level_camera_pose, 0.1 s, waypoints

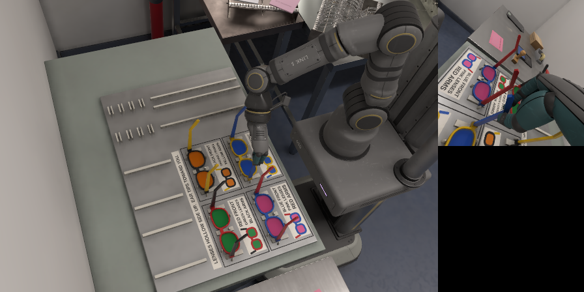R 180 957 553, -2 100 -5, 5 -5 -100, 1, tips 13 29 104, 14 49 105, 5 36 62. Base. Camera 1088, 7 85 52, 100 -9 0
R545739388498600495505495400001t500500500i500500500m500500500 B500500500

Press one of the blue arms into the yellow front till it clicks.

R545739387499600499505499400000t500505500i500494500
